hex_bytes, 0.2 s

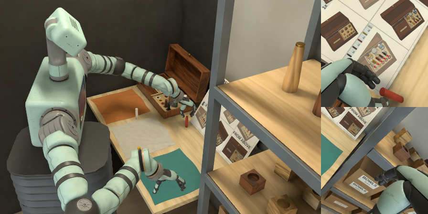R 33 1016 894, 0 100 0, 97 0 23, 81, tips 13 -10 103, 18 89 104, 3 90 105. L 145 1142 1500, 0 100 0, -98 0 -20, 28, tips 13 -19 104, 18 -60 105, 4 -60 105. Base. Camera 1218, 0 59 81, 100 0 0

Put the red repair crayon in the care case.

8008008008008008000008008008008008008008008008007FA801891800800800A6A800800800800800800800800800800800800
